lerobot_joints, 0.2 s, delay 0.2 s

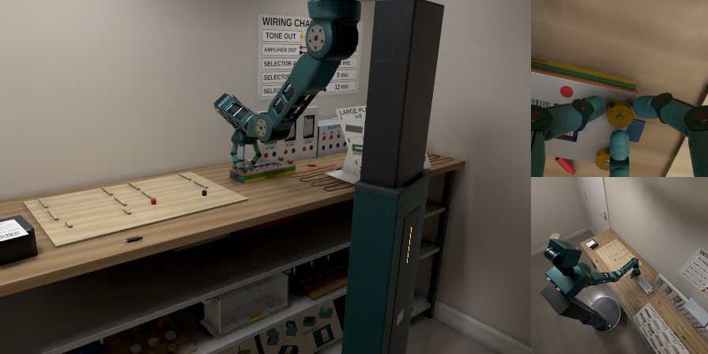R joints 15 35 70 -42 -113 -87, 513 -185 62, 0 0 -100, 54 84 0, 30, tips 0 -23 152, 20 11 152, -20 12 152. Torso joints 743. Base. Camera -476 1026 503, 57 -77 -29, -80 -60 2
{"j1.pos": 14.9, "j2.pos": 35.2, "j3.pos": 70.0, "j4.pos": -41.7, "j5.pos": -112.8, "j6.pos": -86.5, "grip.pos": 20, "thumb_x.pos": 0.0, "thumb_y.pos": -22.9, "thumb_z.pos": 152.2, "index_x.pos": 19.7, "index_y.pos": 11.4, "index_z.pos": 151.7, "middle_x.pos": -20.4, "middle_y.pos": 11.8, "middle_z.pos": 152.5, "t1.pos": 742.8, "forward.pos": 0.0, "left.pos": 0.0, "turn_left.pos": 0.0}

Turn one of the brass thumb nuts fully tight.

{"j1.pos": 14.6, "j2.pos": 33.1, "j3.pos": 78.6, "j4.pos": -39.7, "j5.pos": -99.5, "j6.pos": -112.3, "grip.pos": 21, "thumb_x.pos": 0.0, "thumb_y.pos": -23.7, "thumb_z.pos": 152.4, "index_x.pos": 20.1, "index_y.pos": 11.8, "index_z.pos": 151.9, "middle_x.pos": -20.9, "middle_y.pos": 11.7, "middle_z.pos": 152.7, "t1.pos": 742.8, "forward.pos": 0.0, "left.pos": 0.0, "turn_left.pos": 0.0}
